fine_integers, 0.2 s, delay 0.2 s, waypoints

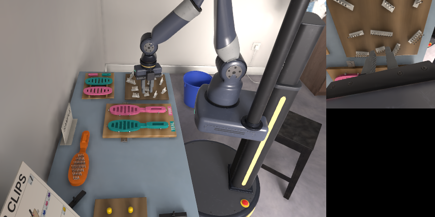R 403 63 40, 0 0 -100, -88 -47 0, 24. Base. Camera 237 1003 717, 7 -77 -63, -99 -15 8
40313,6302,4045,-26933,16079,17,2445,0,0,0

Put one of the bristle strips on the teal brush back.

40362,6351,3300,-27011,16008,87,2445,12,-85,-7
